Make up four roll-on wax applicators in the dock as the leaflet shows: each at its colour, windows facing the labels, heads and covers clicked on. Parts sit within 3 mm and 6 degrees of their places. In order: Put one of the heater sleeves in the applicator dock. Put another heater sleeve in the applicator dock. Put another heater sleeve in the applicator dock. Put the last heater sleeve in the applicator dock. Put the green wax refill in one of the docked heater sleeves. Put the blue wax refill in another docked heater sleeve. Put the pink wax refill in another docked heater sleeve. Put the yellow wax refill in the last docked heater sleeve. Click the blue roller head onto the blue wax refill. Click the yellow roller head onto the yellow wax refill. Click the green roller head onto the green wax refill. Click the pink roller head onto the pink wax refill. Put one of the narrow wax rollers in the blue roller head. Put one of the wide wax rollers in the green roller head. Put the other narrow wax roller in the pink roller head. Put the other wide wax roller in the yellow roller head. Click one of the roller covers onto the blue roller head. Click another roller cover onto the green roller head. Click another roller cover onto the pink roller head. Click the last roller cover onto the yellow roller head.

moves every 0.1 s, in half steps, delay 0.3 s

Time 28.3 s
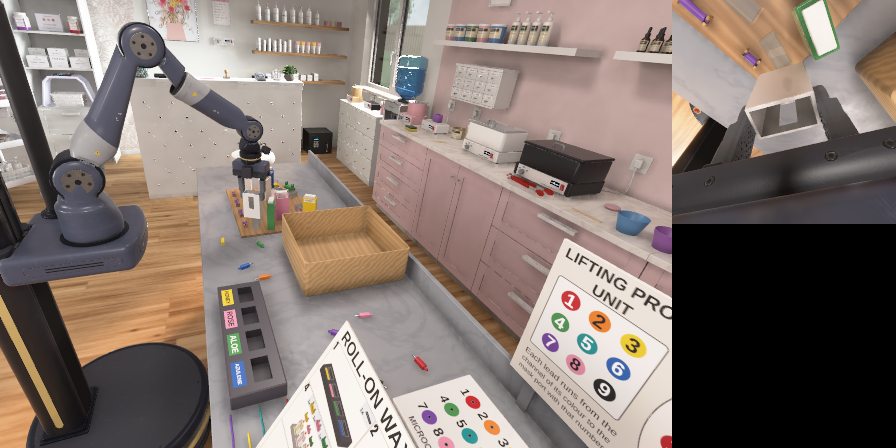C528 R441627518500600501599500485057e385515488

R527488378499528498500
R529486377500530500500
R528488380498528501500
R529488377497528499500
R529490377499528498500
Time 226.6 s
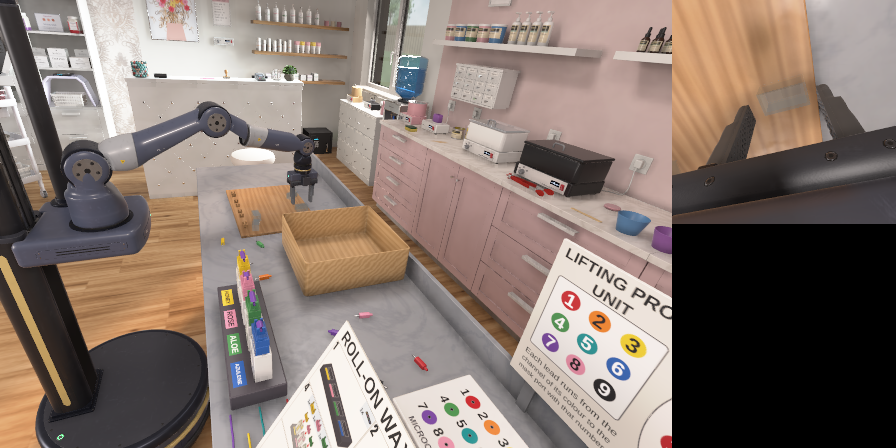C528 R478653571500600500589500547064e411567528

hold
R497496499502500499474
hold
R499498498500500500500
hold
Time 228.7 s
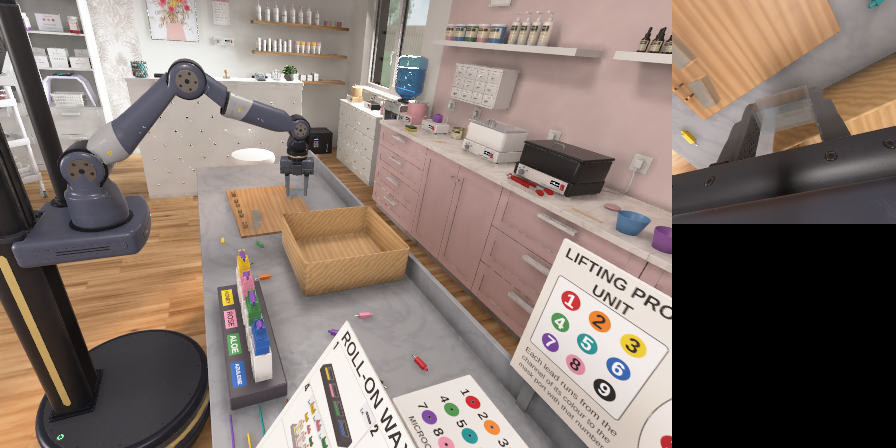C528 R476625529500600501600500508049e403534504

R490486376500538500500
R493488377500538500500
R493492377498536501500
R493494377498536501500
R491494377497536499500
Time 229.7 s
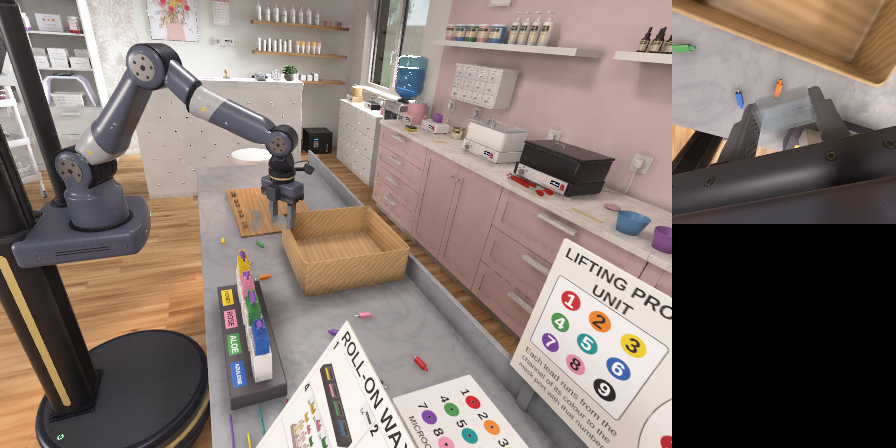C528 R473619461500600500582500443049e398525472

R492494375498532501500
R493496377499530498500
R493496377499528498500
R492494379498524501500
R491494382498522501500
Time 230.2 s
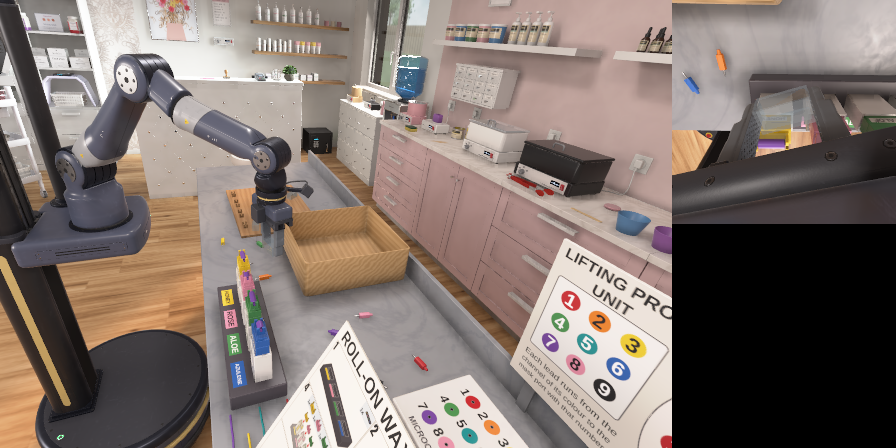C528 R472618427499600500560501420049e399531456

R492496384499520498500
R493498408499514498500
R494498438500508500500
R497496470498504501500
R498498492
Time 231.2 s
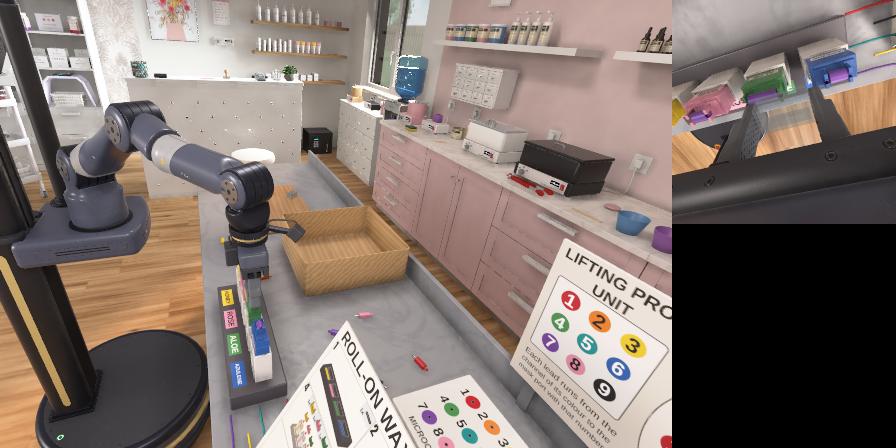C528 R470617385500600500536500407049e402551434

B501483500
B502470500
B502465500
B502469501
B501484501
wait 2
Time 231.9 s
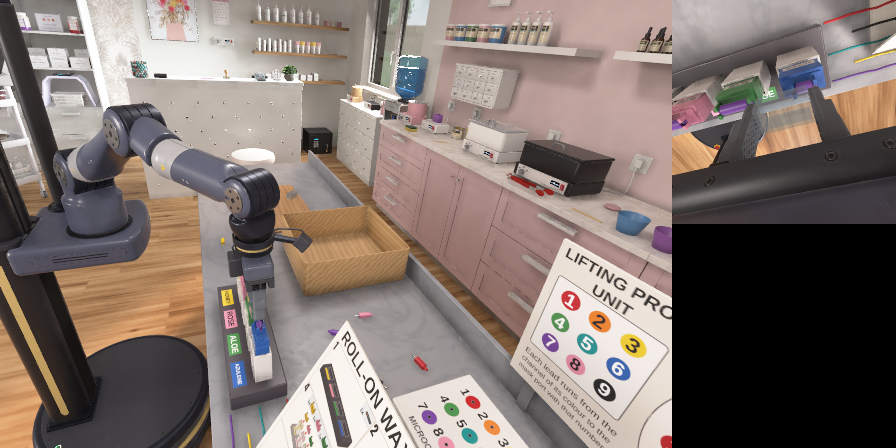C528 R475617374500600500536500407049e407551424

hold
hold
hold
hold
hold
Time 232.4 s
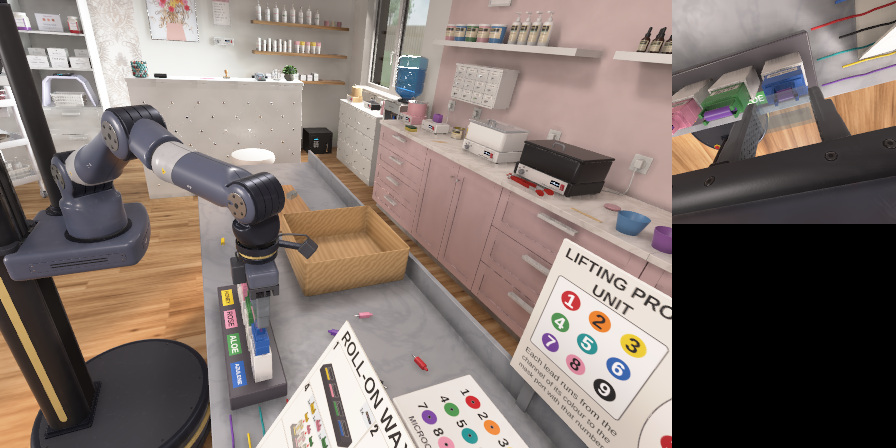C528 R477617371500600500536500407049e409551420

R496502502
R495506504500498500500
R497508504
R499510503
R498510501
R496510502
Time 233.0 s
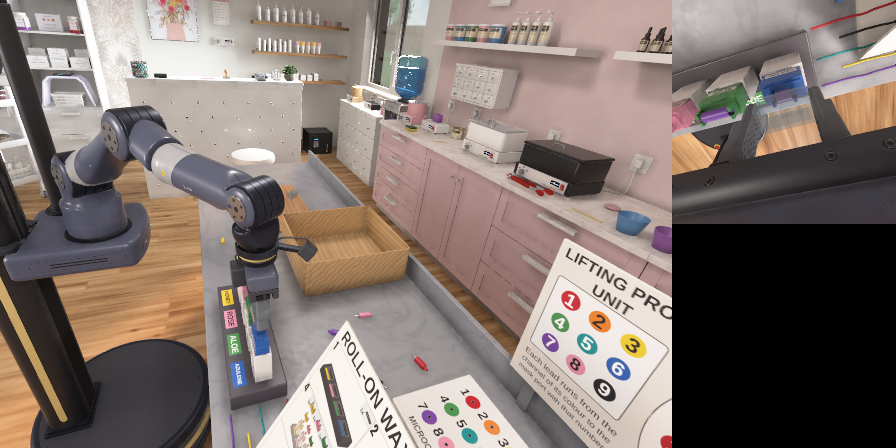C528 R476618371500600500536500407049e409550420

R496510502
R498508501
R498508501
R498510501
R498510501
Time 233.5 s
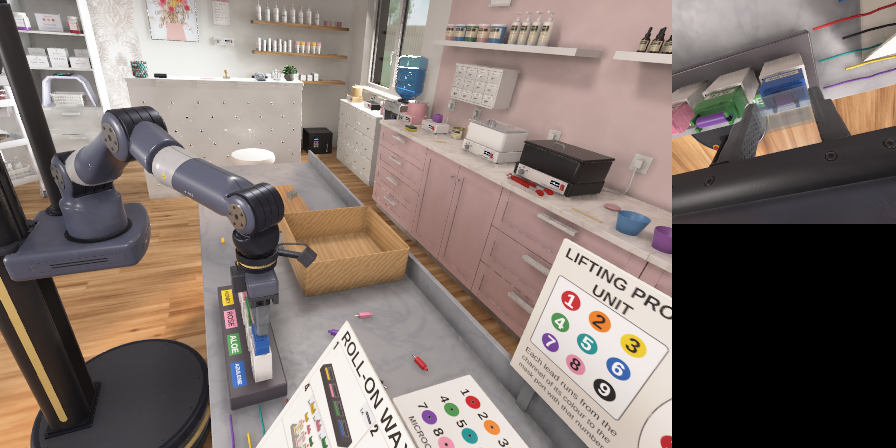C528 R476621371500600500537500407049e409551420

R498508501
R498508501
R498510501
R498510501
R497510504
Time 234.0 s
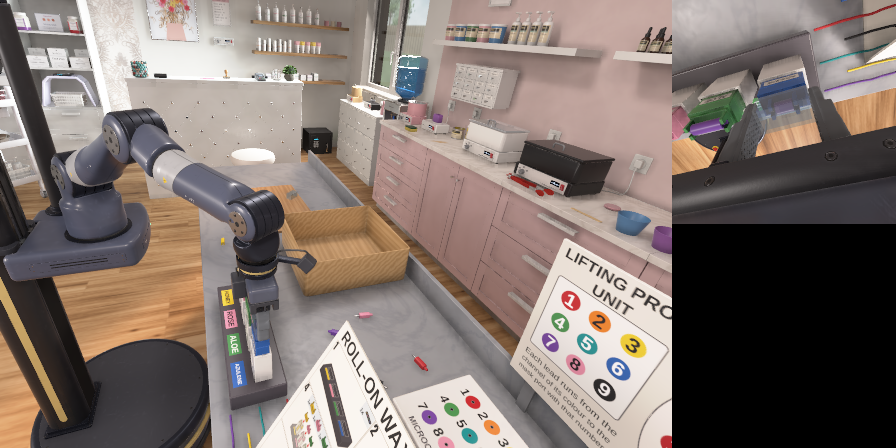C528 R476624371499600500537500407049e409552420

R496516502
R496520502
R496520502502500499500
R498518501
hold
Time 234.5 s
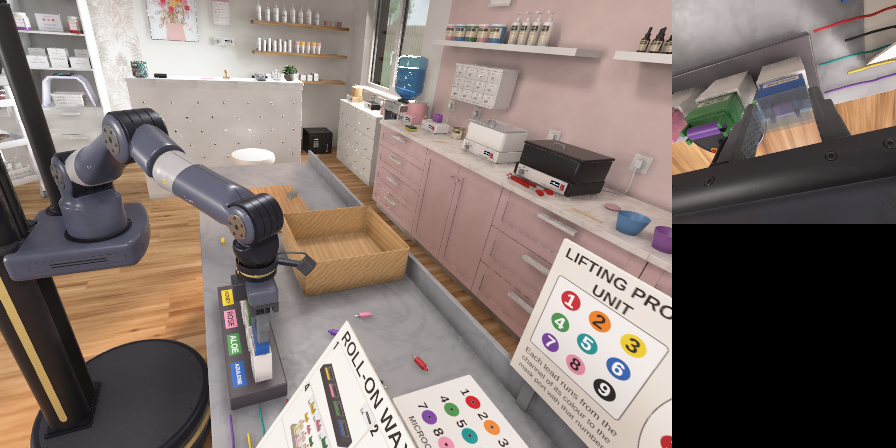C528 R476625371500600500537500407049e409552420

hold
R496506502501502502500
R496496502
R496494502
R496496502500500500511
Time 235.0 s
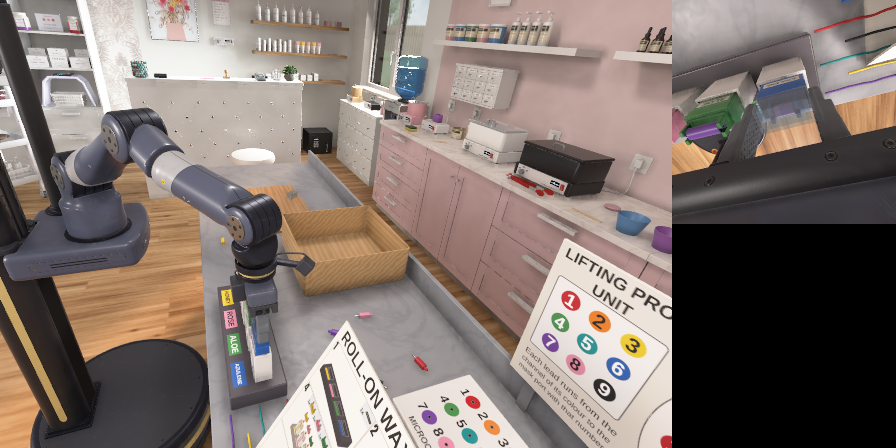C528 R476626371501600500537500407049e409552420

hold
R498498501
hold
R498494501
R498470501
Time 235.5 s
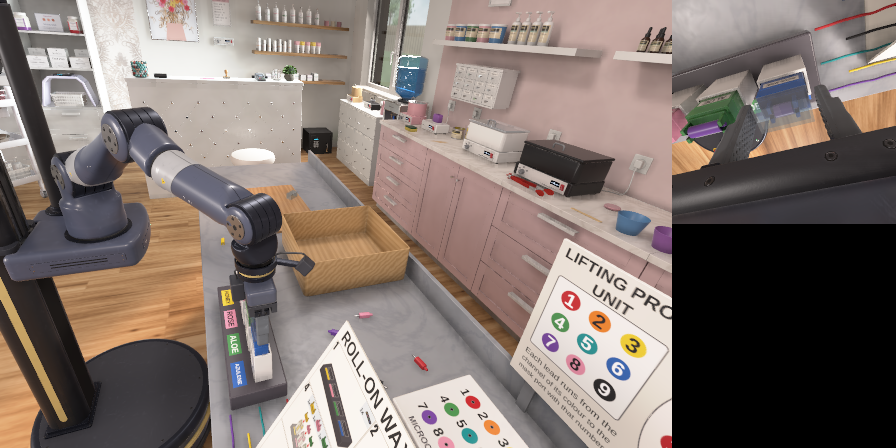C528 R476625371500600500536500407060e409551420

R498442505
R494416523
R489404546500500500504
R483426579
R478460609
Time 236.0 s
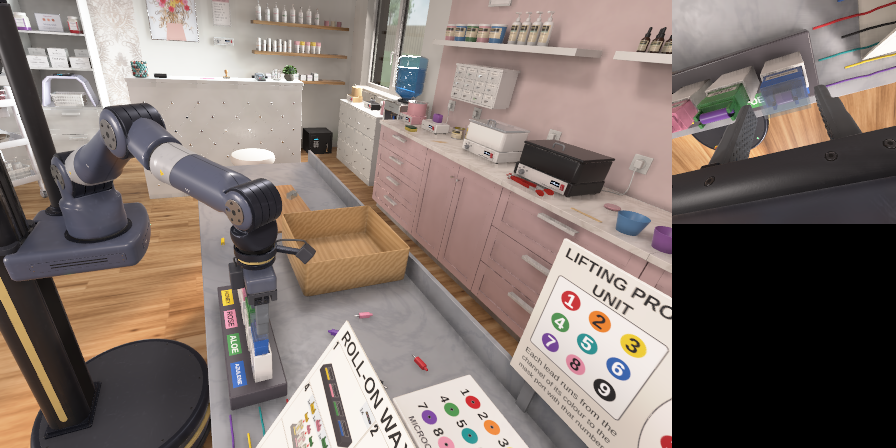C528 R476617372500600500536500407060e408550420

R473484622500498500500
R473498622
R473510622
R473516622501498502500
R474518620
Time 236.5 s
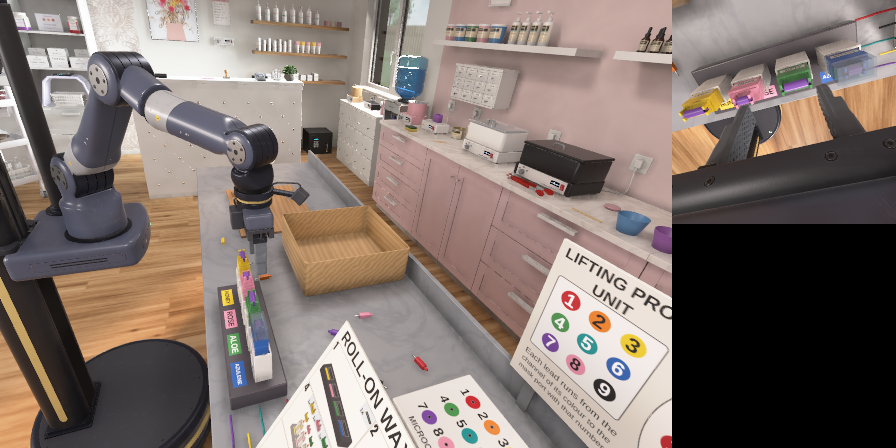C528 R470604398501600500537500407064e399528435

R473520622
R474522620500498500500
R475522621
R474522620502498499500
R473524622
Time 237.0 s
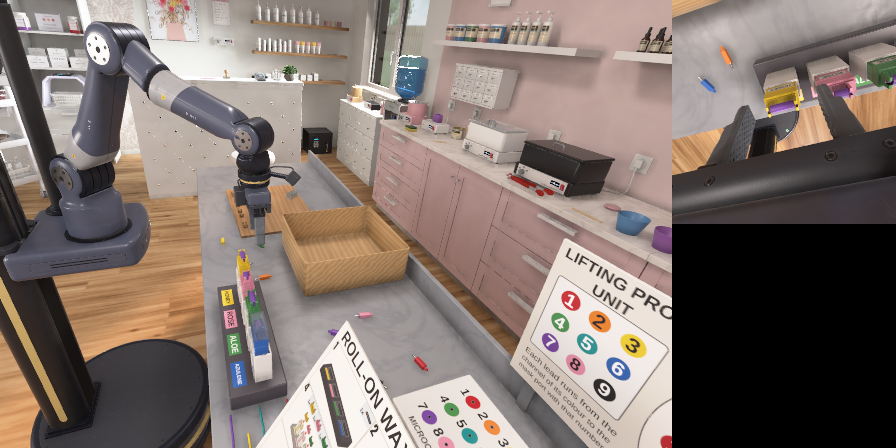C528 R463609431500600500538500407064e391516452

R472524620503498501500
R476522619
R476522619500498500500
R475522621500498500500
R473524622
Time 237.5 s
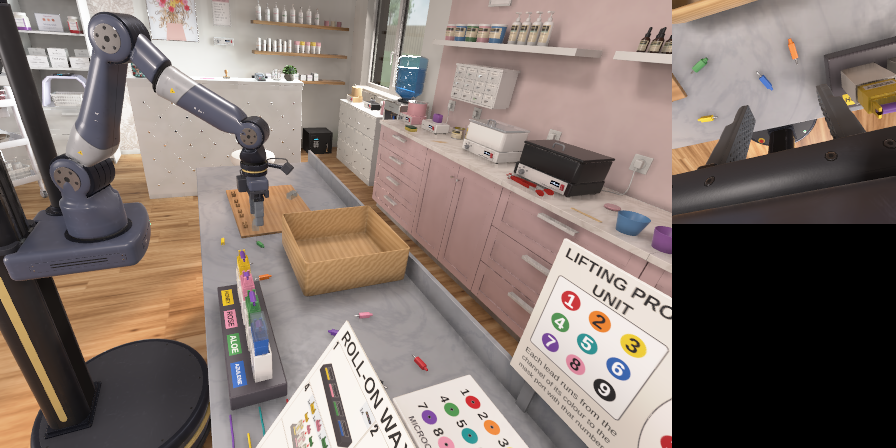C528 R456616465500600500540500408064e386512465

R472524620503498501500
R476524619
R476526619502498499500
R476526619
R475528617500498500500
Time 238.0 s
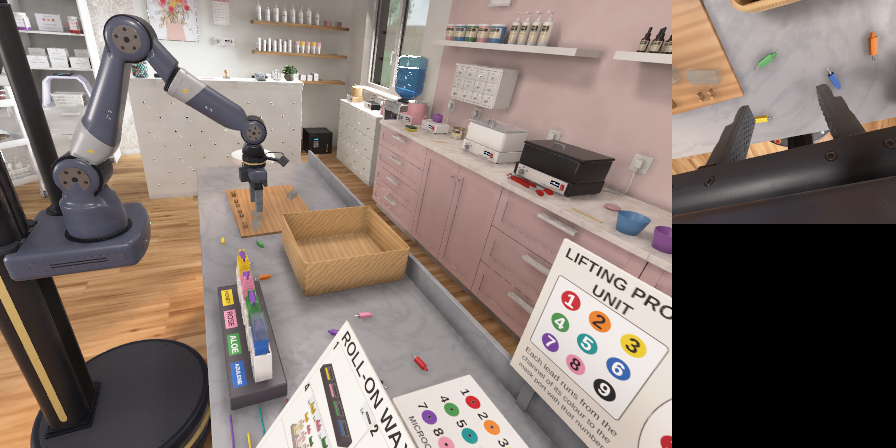C528 R449623498500600500541500409064e385512478

R476536614
R477542613
R478556606503498501500
R481566589
R489566554
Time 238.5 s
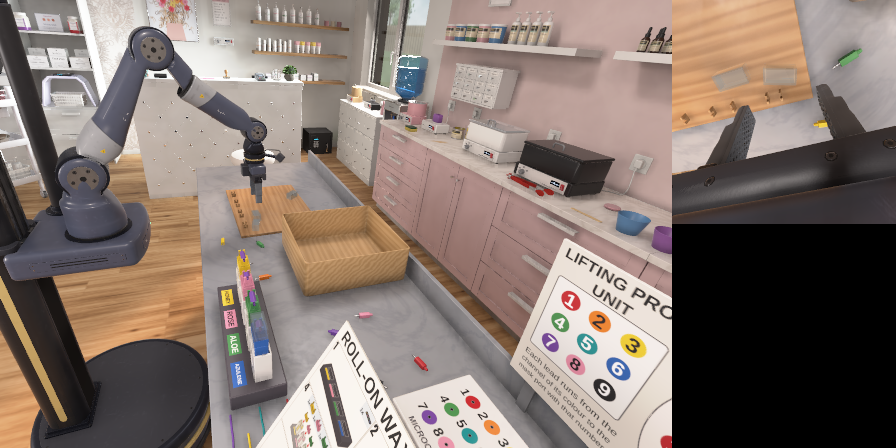C528 R442632530500600499542499409064e388517495

R495554518
R500530500
hold
hold
hold
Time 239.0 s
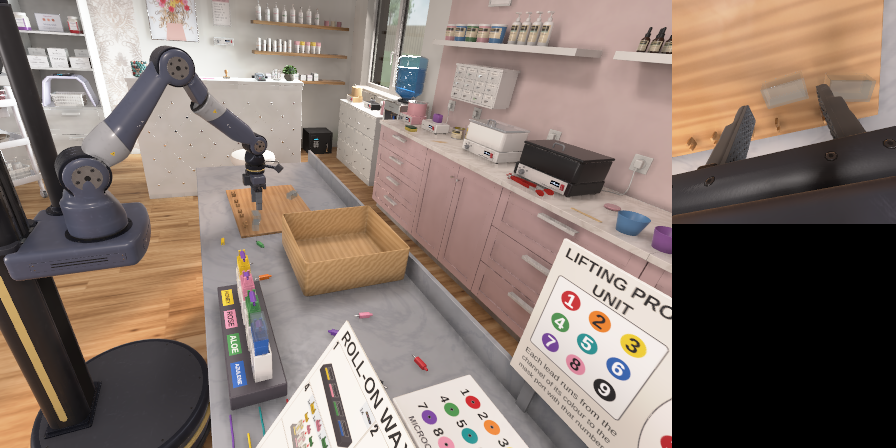C528 R438647547500600499543500410064e393528509

R496526497
R494552496
R494554496
R496542497
R499522498
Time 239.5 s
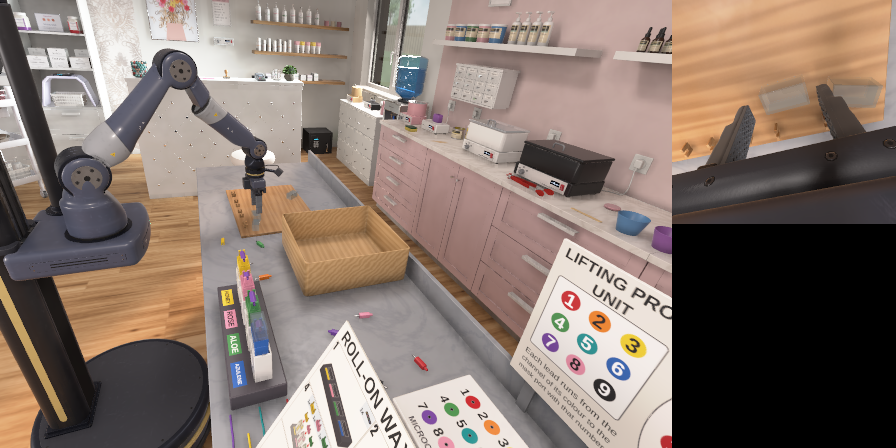C528 R438652547500600500543500410064e394530510

hold
hold
R498498496500498500474
hold
hold
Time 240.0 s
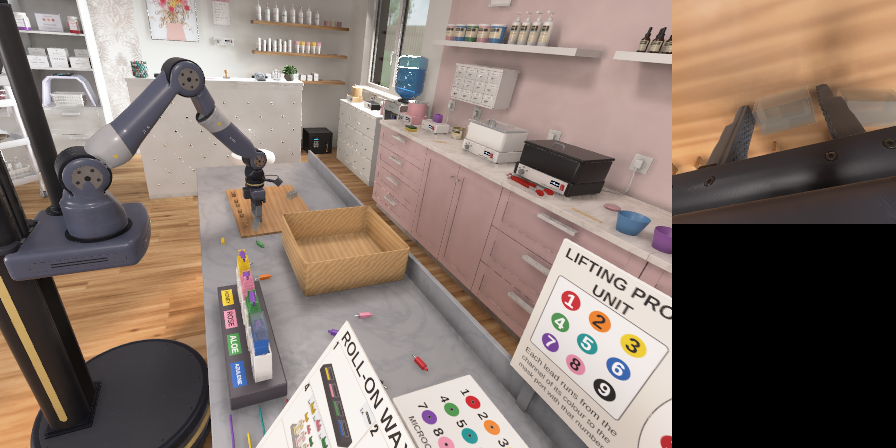C528 R438659547500600500543500410064e398535513

hold
hold
hold
R499470498
R500436496
R503410474500502500500
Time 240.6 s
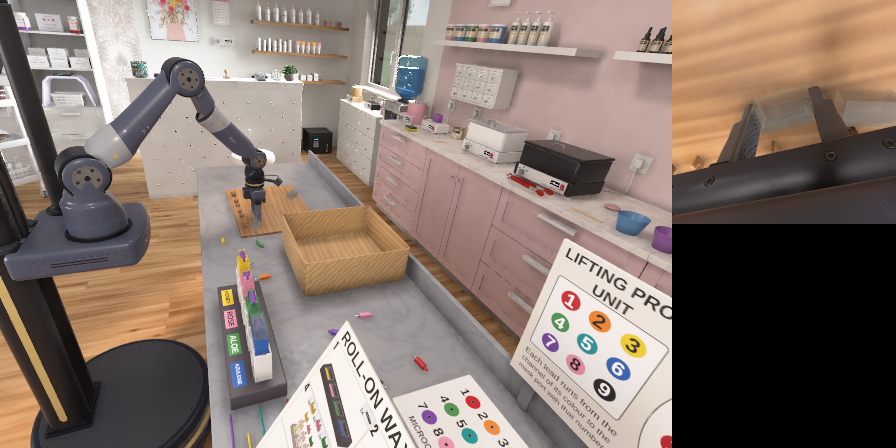C528 R438659547500600500544500410049e398535513

R508402447500502500500
R516410419
R519430397500502500500
R522446385
R522460380
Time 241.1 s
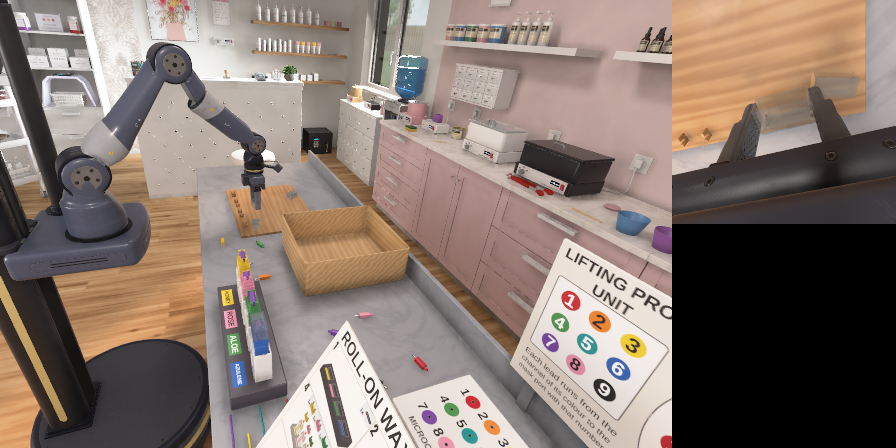C528 R439642541500600500543500410049e391524505

R523468378498502501500
R522474376
R522478376
R524480375499502498500
R524478372
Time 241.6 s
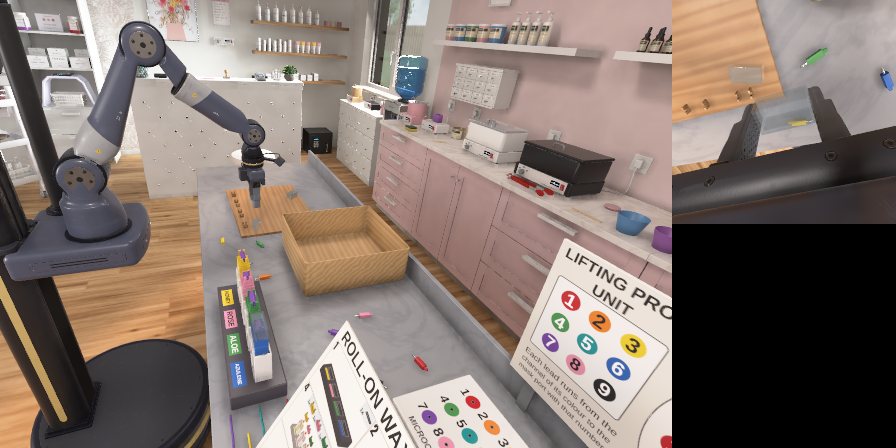C528 R445628511500600501542501409049e387514486

R523480373498502501500
R524480375498502501500
R525480374497502499500
R524480375497502499500
R523480373
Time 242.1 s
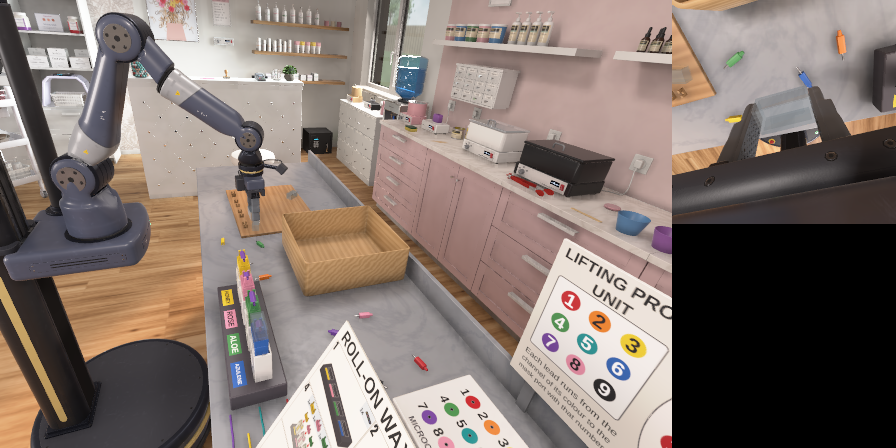C528 R451622477500600501540501408049e385512471

R524482377500502500500
R524480375500504500500
R523480373
R522482376497502499500
R524484375
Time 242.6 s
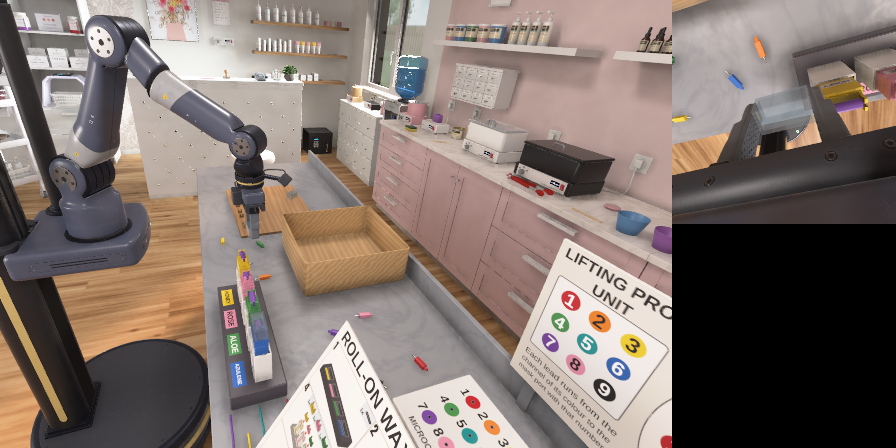C528 R458616443500600501539501408049e388514458

R524486375
R522494376500502500500
R521504383
R514522420
R506534462
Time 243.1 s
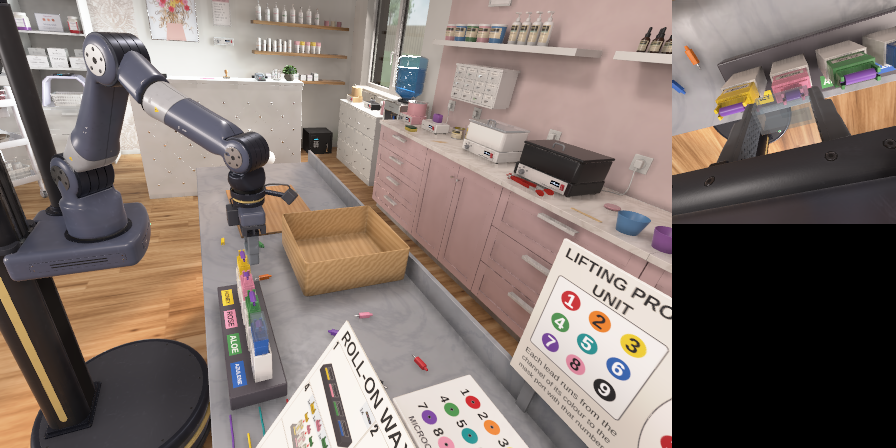C528 R465612408500600500537500407049e395522442

R501524488
hold
hold
hold
hold
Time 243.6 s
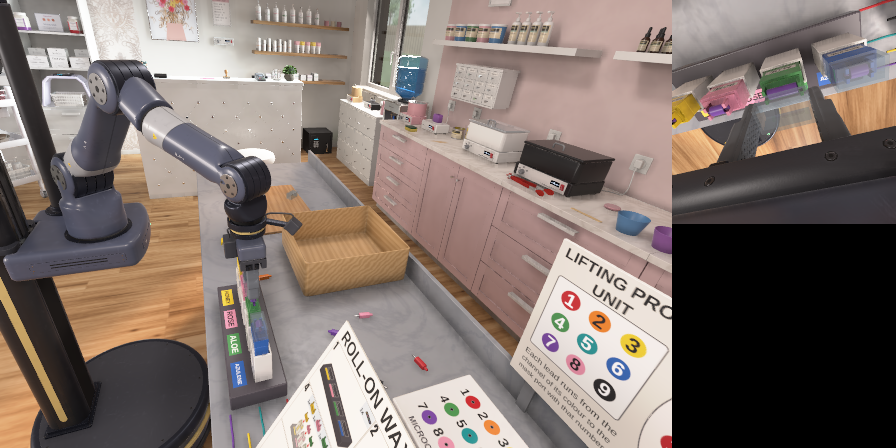C528 R468617390500600501536500407049e401532432

hold
R499500503
R498500505
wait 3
R498500501
R501504502498500501500
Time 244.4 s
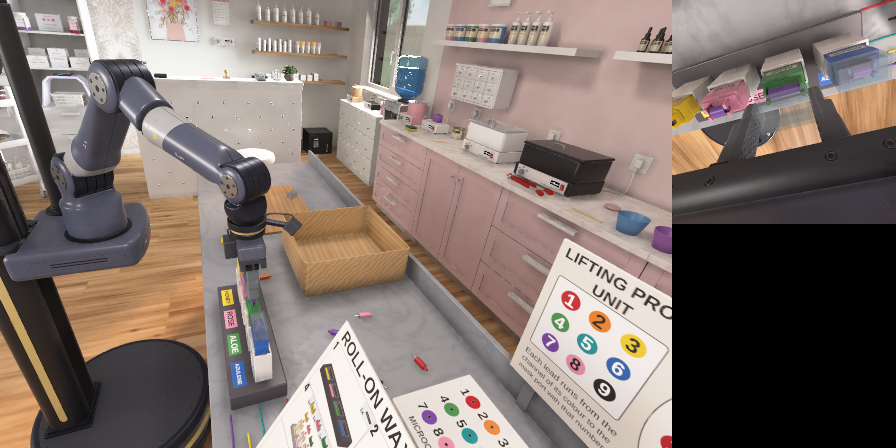C528 R468617390500600500536500407049e401531432

R501508502
R501510502
R498510501
R498510501
R498510501
R498510501
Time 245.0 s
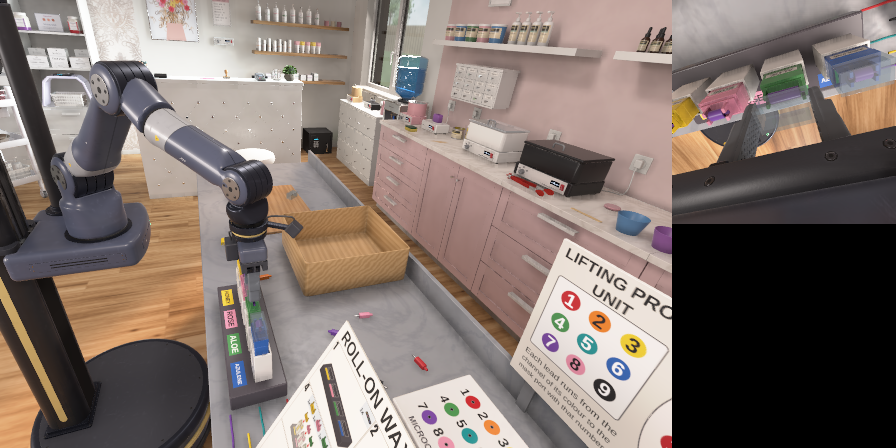C528 R469619390500600500536500407049e401532432

R498508501
R498510501
R498510501
R498510501
R498510501
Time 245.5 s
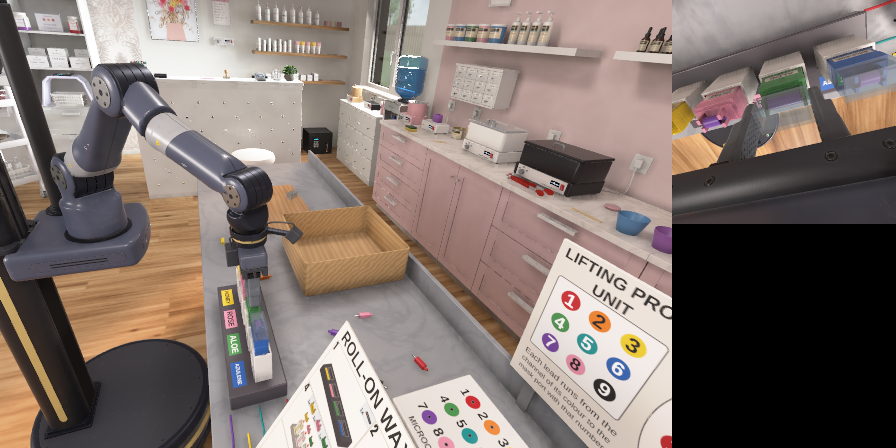C528 R469622390500600500536500407049e402533431

R498510501
R498510501
R498510501
R498510501
R498514501
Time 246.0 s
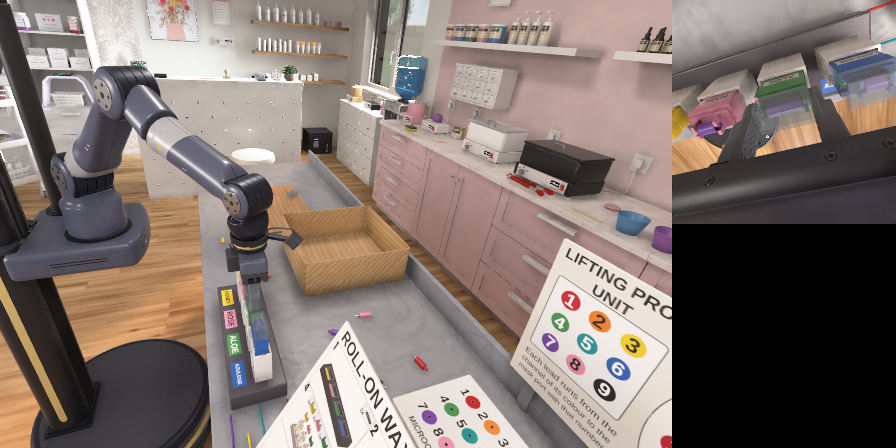C528 R469625390500600500536500407049e403534431

R498518501
hold
R496518502
hold
hold
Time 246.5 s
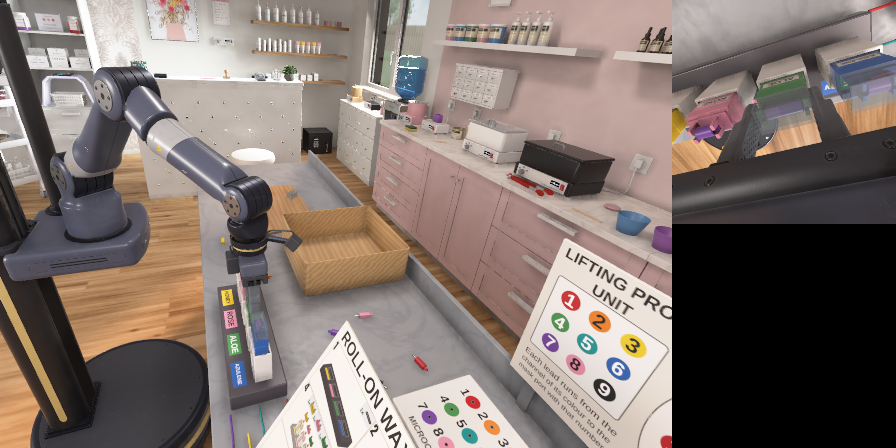C528 R469626390500600499536499407049e403534431

R499508503
R499500503501502502511
R498498501
R498498501500500500500
hold
R498492501
R498470501
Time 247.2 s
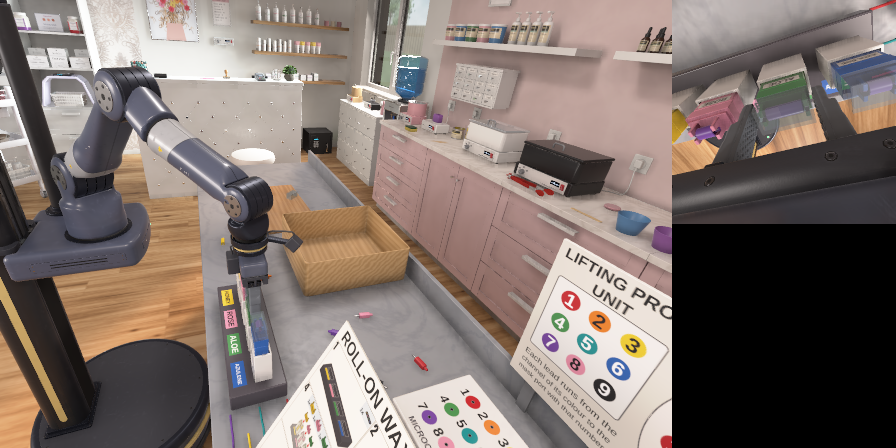C528 R469626390499600500535500406060e403535431

R497442504
R496414515500502500500
R496398533500504500504
R492418566500504500500
R487450597500506500500
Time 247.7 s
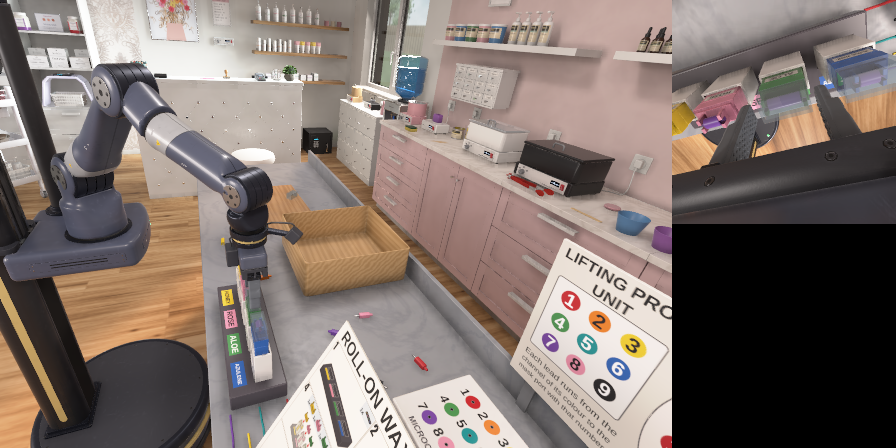C528 R468620390500600500535500406060e401532432

R484490613500506500500
R482518618500506500500
R485538614500508500500
R486548612503508501500
R485554610503508501500
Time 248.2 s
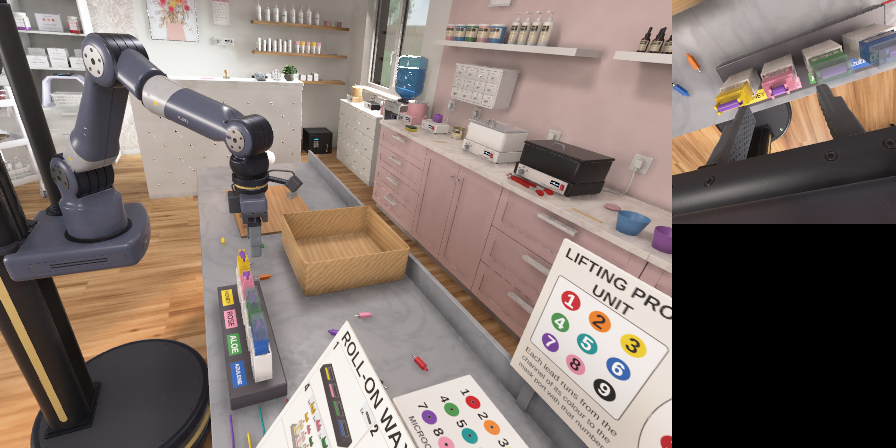C528 R466603411500600499531499405064e393520445

R483558606502508499500
R485560605500506500500
R485560605500506500500
R485560605502508499500
R486558603502508499500
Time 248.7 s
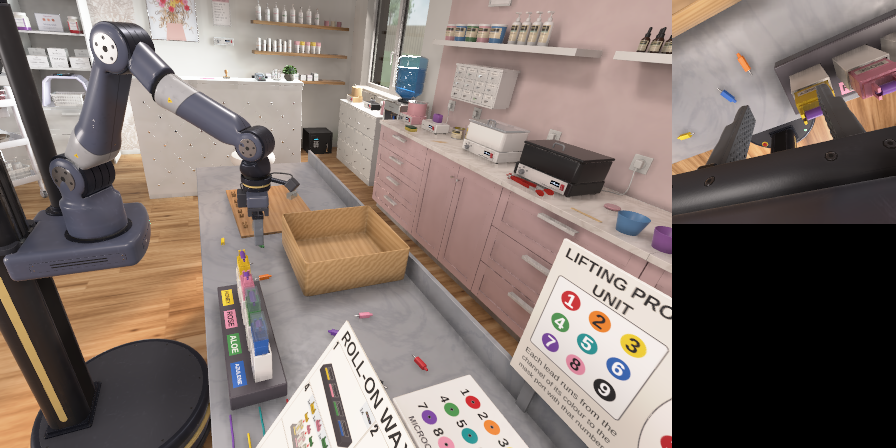C528 R462617441500600500524500403064e391516457

R485560605502506499500
R485558605502506499500
R484560604502506499500
R487554596502504499500
R489544577500502500500
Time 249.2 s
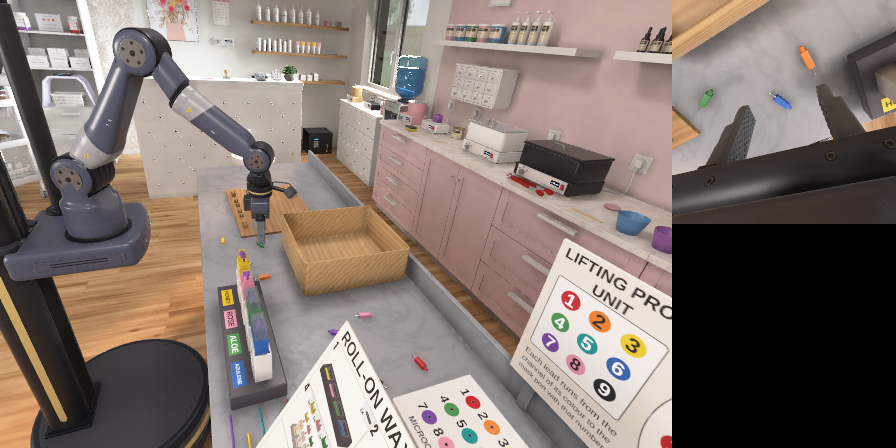C528 R458634470500600500517500402064e396518469

R491530554500502500500
R495514527
hold
hold
hold
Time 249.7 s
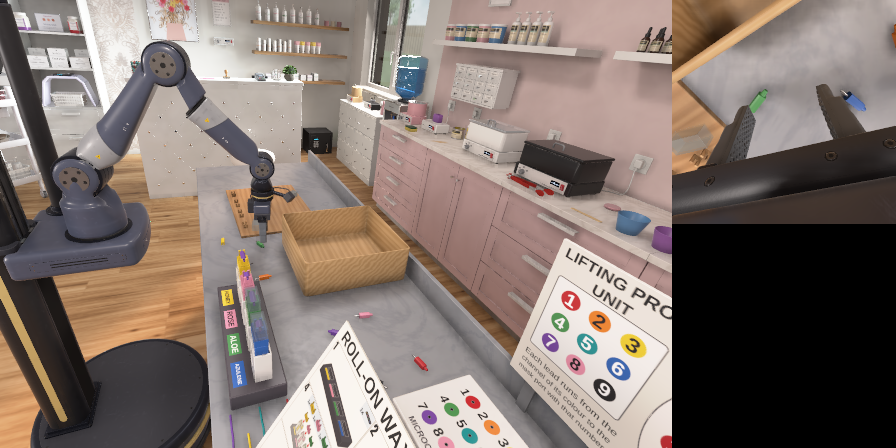C528 R455647493500600499513499401064e402524482

hold
hold
R499500498
R500500496
hold
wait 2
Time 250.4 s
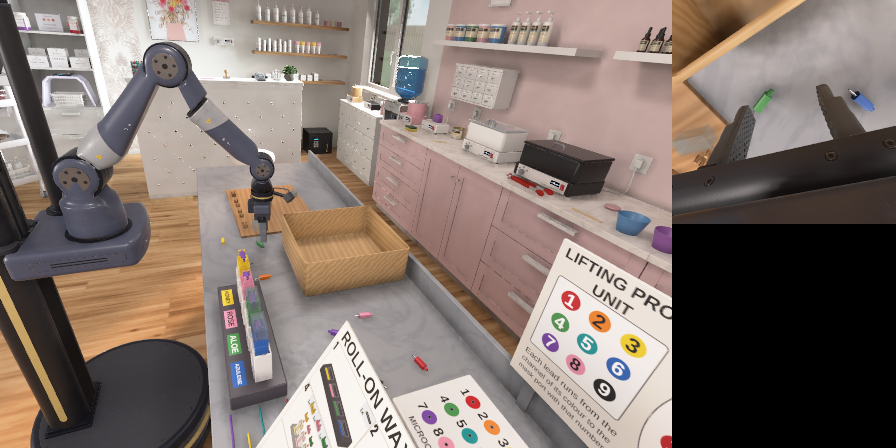C528 R455648494500600500513500401064e403525482

B500504500
B500515500
B500530500
R495498504 B500543500
B500552500
B500554499
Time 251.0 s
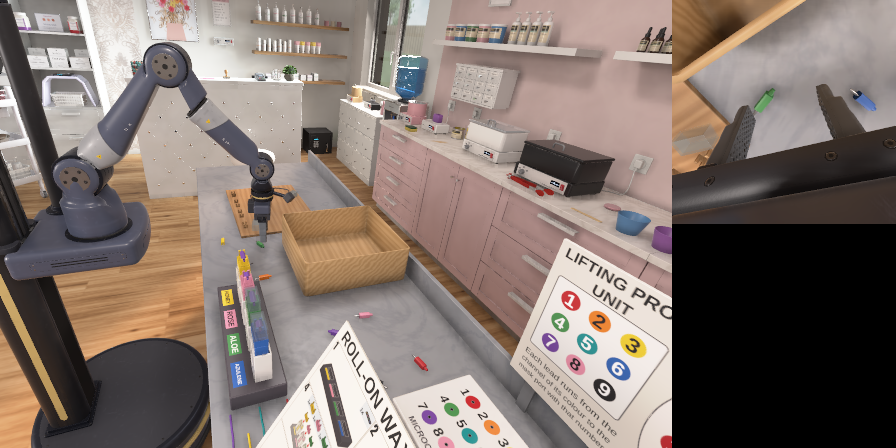C528 R454648496500600500513500401064e402525484

B500552499
B500543500
B500531500
B500515500
hold
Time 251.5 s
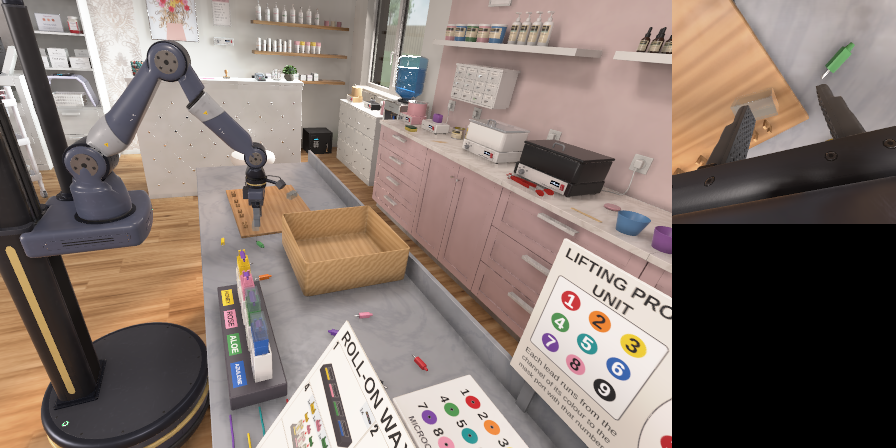C528 R444648521500600500513500401064e392525509

hold
hold
hold
R498526496
R497552495
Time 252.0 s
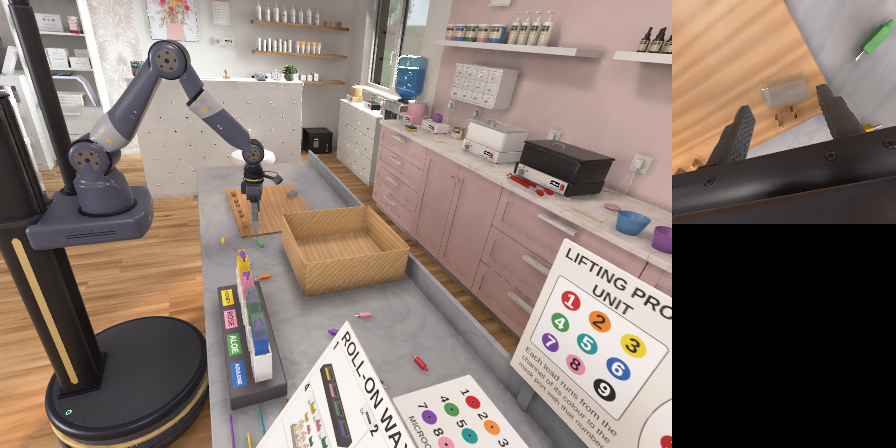C528 R441648529500600500513500401064e389525517

R498554496
R497540499
R497520499
R497506499
hold
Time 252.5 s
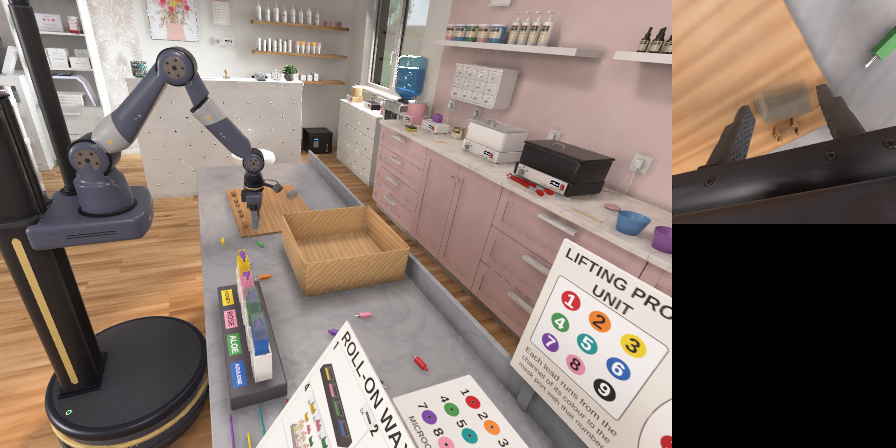C528 R441657528500600500513500401064e394529518

R500498500500502500474
hold
hold
hold
hold
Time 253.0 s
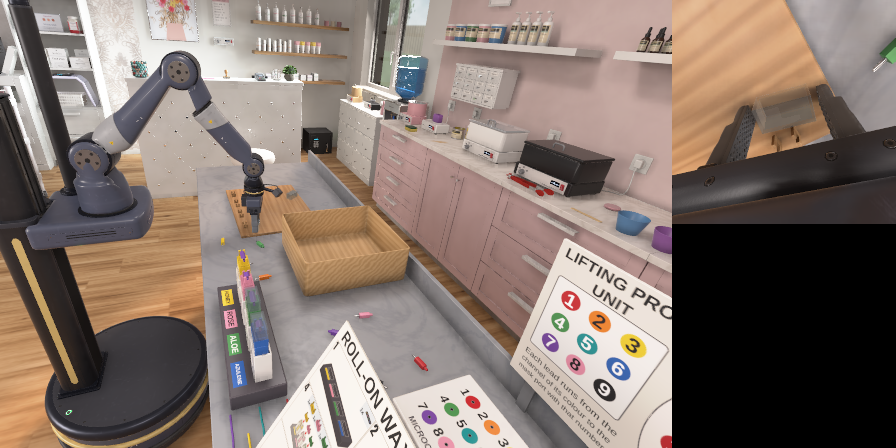C528 R441659529500600500513500401062e395531518

hold
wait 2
R499472494
R501442484500498500500
R506424453500496500500
R511422421500496500500
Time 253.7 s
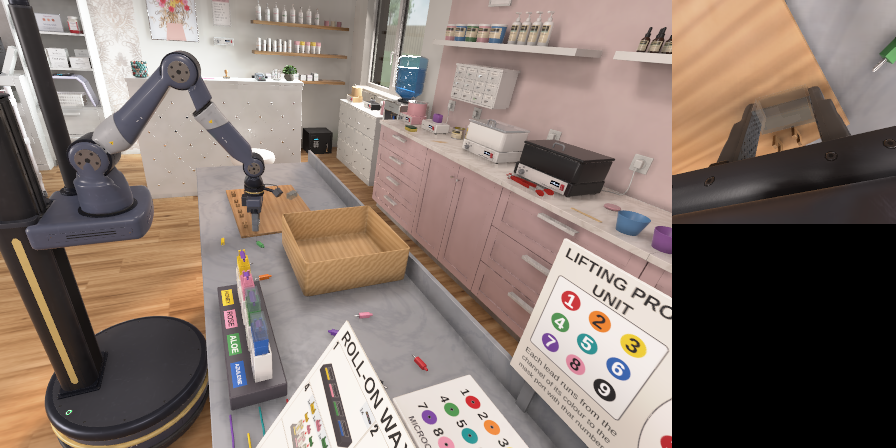C528 R441659529500600500513500401049e395531518

R515426399500494500500
R518438391500494500500
R518450387500494500500
R519456384500494500500
R520458381498492501500
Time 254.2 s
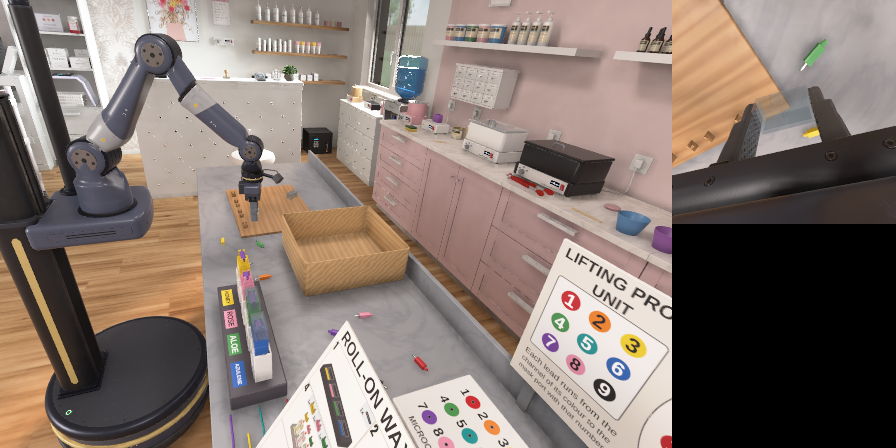C528 R444639510500600500517500401049e386521508

R518460382498492501500
R517464380498492501500
R518466382499492498500
R519466379499492498500
R518468378500492500500
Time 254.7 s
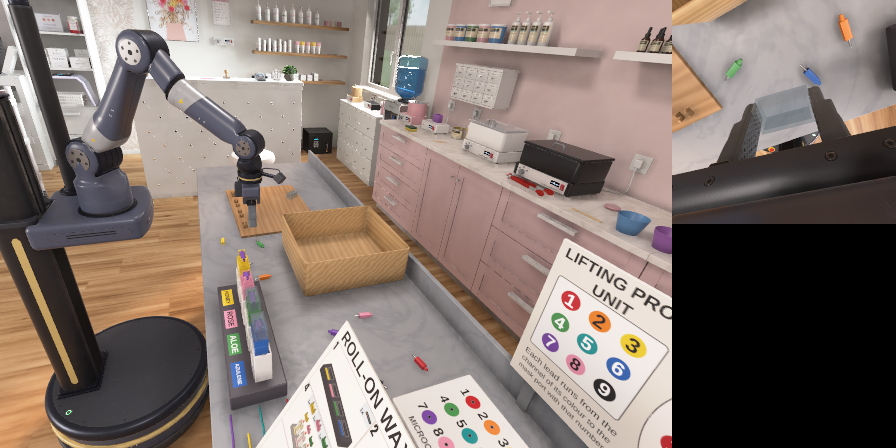C528 R450627478500600501523501403049e383519493

R519470379498492501500
R521470379497492499500
R519472379499494498500
R518476378500494500500
R519482379
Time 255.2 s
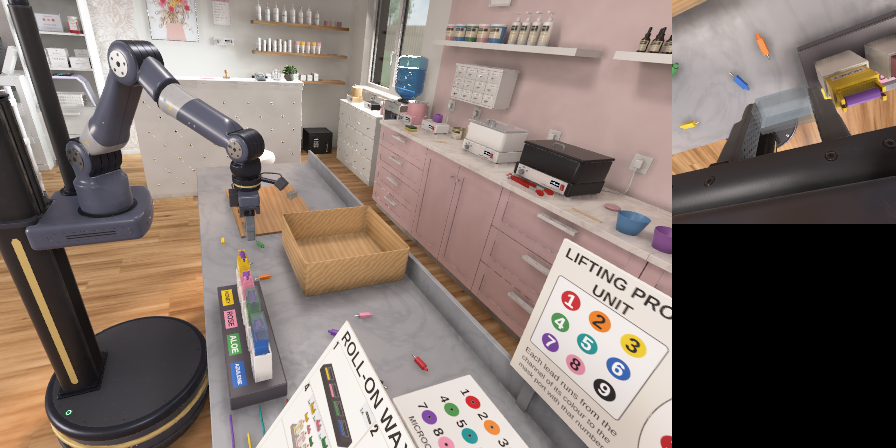C528 R455618445500600500531501405049e385525478

R518490387497496499500
R512508416
R506524453499498498500
R503518483
hold
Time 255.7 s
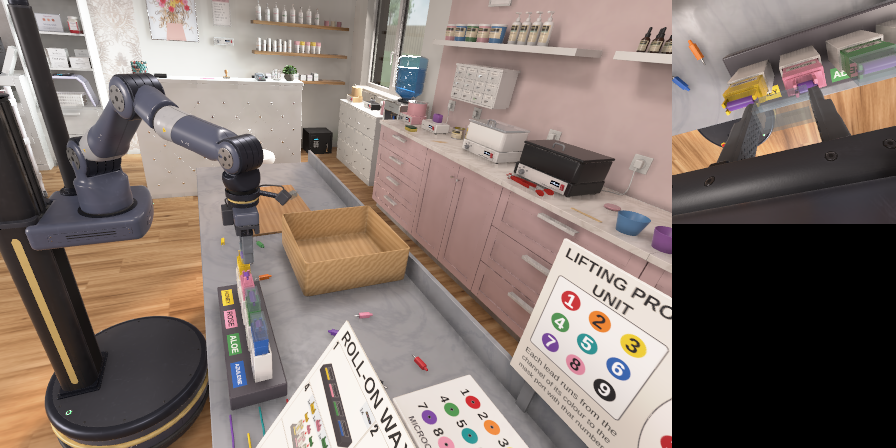C528 R461614412500600500536500407049e392541461

hold
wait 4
R497498504
hold
R499498503
hold
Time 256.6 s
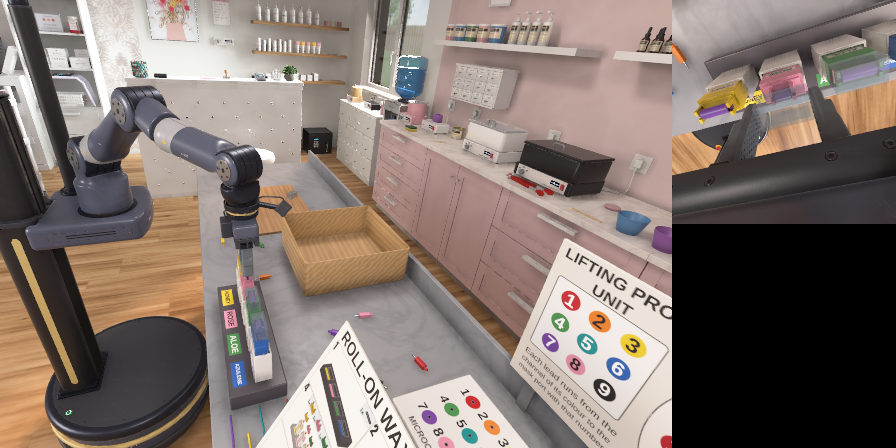C528 R462617408500600500536500407049e393547457

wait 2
R498502501500498500500
R499508503
R499510503
R496510502
R496510502
